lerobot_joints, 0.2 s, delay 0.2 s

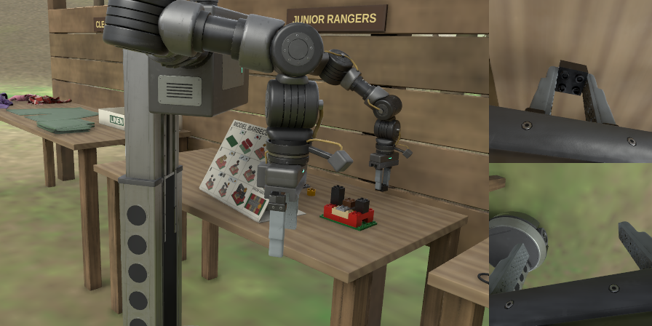R joints 115 79 -125 97 -80 4 108, 396 -594 253, 0 0 -100, 0 -100 0, 110. L joints 80 40 -120 60 -54 10 -102, 571 463 69, 1 1 -100, -62 -79 -1, 31. Torso joints 806. Base. Camera 516 -1319 541, -25 94 -23, 97 26 3
{"right_j1.pos": 115.3, "right_j2.pos": 78.7, "right_j3.pos": -124.6, "right_j4.pos": 97.2, "right_j5.pos": -79.9, "right_j6.pos": 3.7, "right_j7.pos": 107.6, "right_grip.pos": 100, "left_j1.pos": 80.0, "left_j2.pos": 39.7, "left_j3.pos": -120.3, "left_j4.pos": 60.1, "left_j5.pos": -53.7, "left_j6.pos": 9.9, "left_j7.pos": -102.1, "left_grip.pos": 28, "t1.pos": 805.7, "forward.pos": 0.0, "left.pos": 0.0, "turn_left.pos": 0.0}

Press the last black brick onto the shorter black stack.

{"right_j1.pos": 115.4, "right_j2.pos": 78.7, "right_j3.pos": -124.6, "right_j4.pos": 97.2, "right_j5.pos": -79.9, "right_j6.pos": 3.7, "right_j7.pos": 107.5, "right_grip.pos": 100, "left_j1.pos": 82.7, "left_j2.pos": 38.8, "left_j3.pos": -114.4, "left_j4.pos": 80.0, "left_j5.pos": -60.6, "left_j6.pos": -0.8, "left_j7.pos": -83.6, "left_grip.pos": 0, "t1.pos": 805.7, "forward.pos": 0.1, "left.pos": 0.0, "turn_left.pos": 0.0}
